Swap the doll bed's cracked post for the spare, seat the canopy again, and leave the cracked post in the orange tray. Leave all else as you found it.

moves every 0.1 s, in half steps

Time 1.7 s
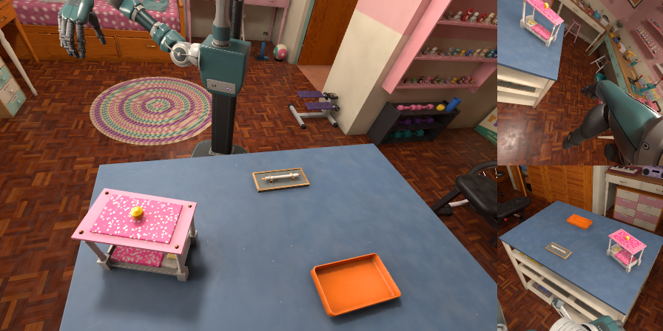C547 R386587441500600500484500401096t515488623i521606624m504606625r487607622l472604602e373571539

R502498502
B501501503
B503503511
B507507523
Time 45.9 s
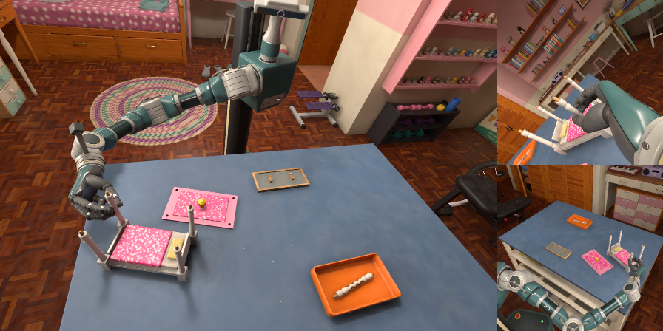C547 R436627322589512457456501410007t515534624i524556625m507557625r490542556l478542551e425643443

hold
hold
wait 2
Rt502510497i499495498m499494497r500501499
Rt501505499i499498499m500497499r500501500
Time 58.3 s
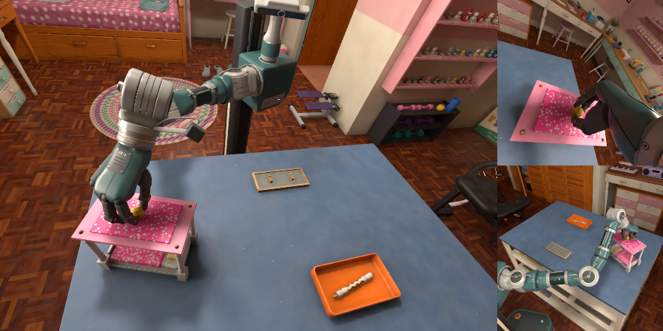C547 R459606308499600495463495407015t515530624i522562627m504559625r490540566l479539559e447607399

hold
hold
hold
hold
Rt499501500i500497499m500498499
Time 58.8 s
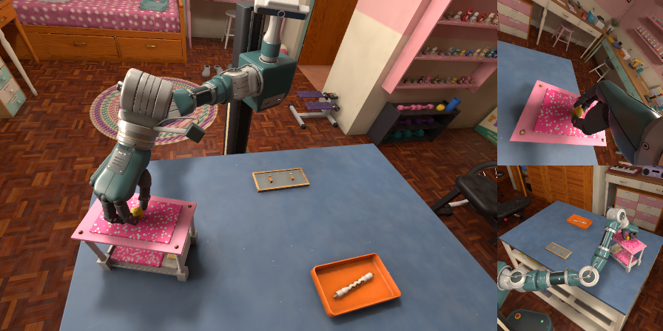C547 R459606308499600495463495407015t515530624i522562627m504559625r490540566l479539559e447607399

Rt500501500i500499500m500499500
Rt500500499i500501500m500501500
Rt500499500i500502500m500502500
Rt500498500i499502500m500502500
Rt500498500i499503500m500503500
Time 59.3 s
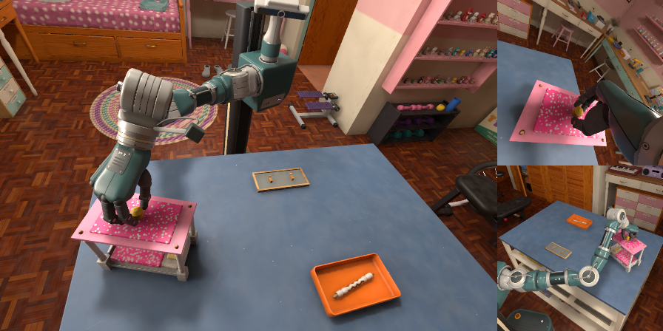C547 R459606308499600495463495407020t515528624i522564627m504561626r490540566l479539559e447607399

Rt500495500i499505500m500506500
Rt500493500i501510499m501510500
Rt500495500i502507499m502508500
Rt500499500i502503499
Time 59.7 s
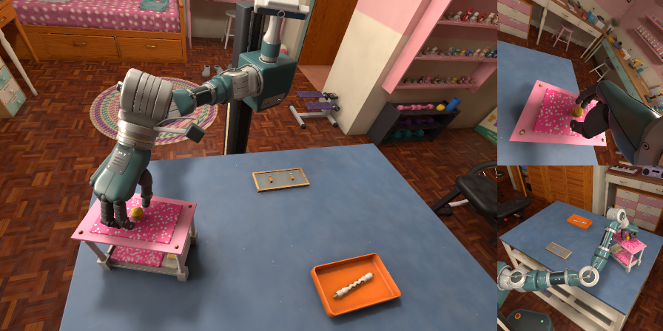C547 R459606308499600495463495407035t515522624i523572626m505571625r490540566l479539559e447607399

R500496504
R500480504
R500460506
R500440516494500502500
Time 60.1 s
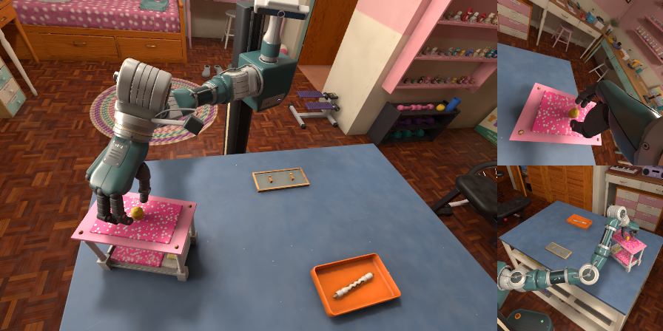C547 R459601309499600495463495407034t515522624i523572626m506571625r490540566l479539559e449606398

R500430530488500506500m501500500
R493424548482502508500
R491426558480502510500
R491434556480500508500
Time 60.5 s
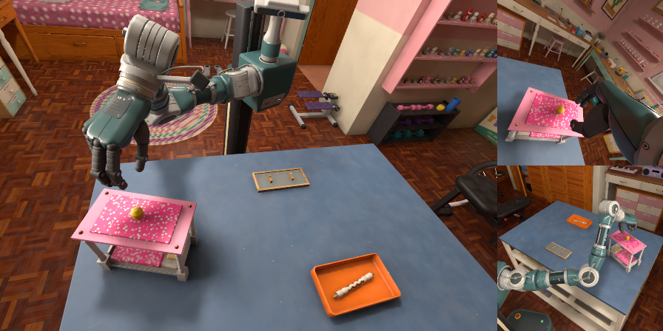C547 R457585318494598481463480409034t515522624i523572626m507571625r490540566l479539559e447605399

R495446548482500508500
R496460538488500506500
R498472526492500504500
R500484514496500502500
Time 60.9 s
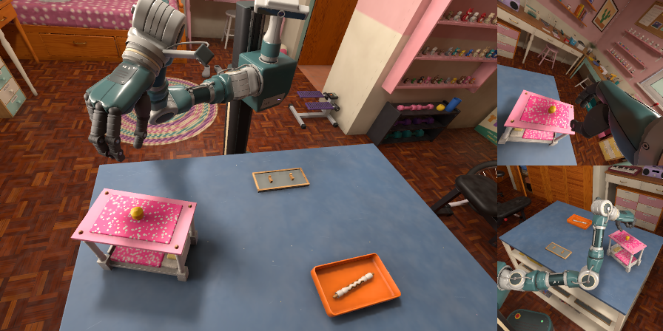C547 R456577324490596472464471412034t515522624i523572626m507571625r490540566l479539559e445605402

hold
R500498504
hold
hold
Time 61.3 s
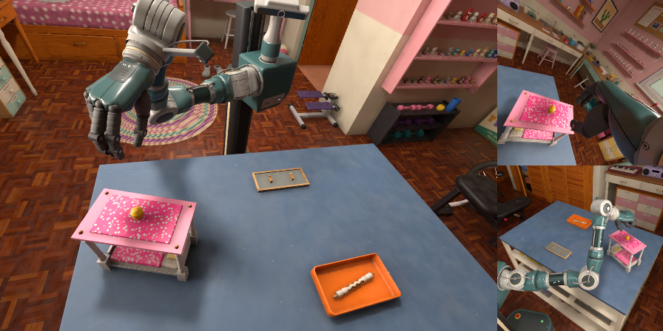C547 R456577325490596473464471412034t515522624i523572626m507571625r490540566l479539559e445605402

hold
hold
hold
hold
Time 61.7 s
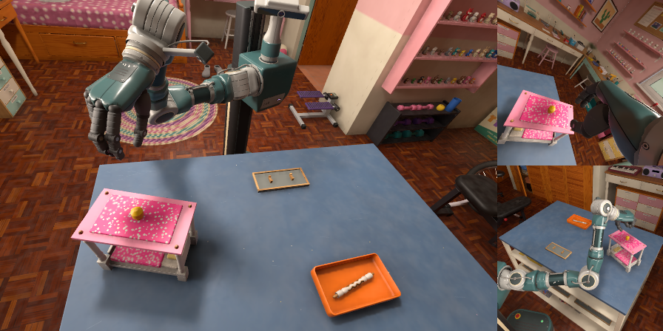C547 R456577325490596473464471411034t515522624i523572626m507571625r490540566l479539559e445605402

done
